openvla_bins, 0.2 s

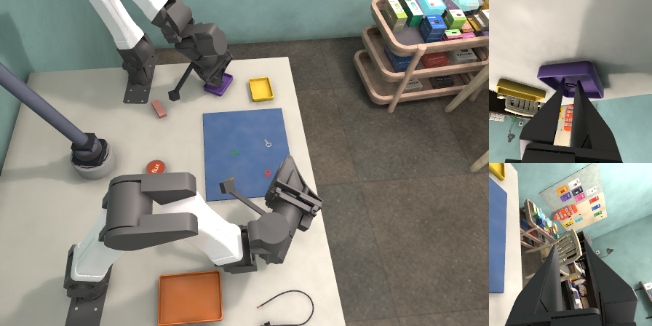R 85 1 794, 41 -80 44, 21 -39 -90, 34. L -81 -228 1087, 50 18 85, -53 -71 46, 15. Camera 821, 0 -53 -85

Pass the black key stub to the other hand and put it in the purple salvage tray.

128 128 128 128 128 128 115 129 128 128 127 129 128 88
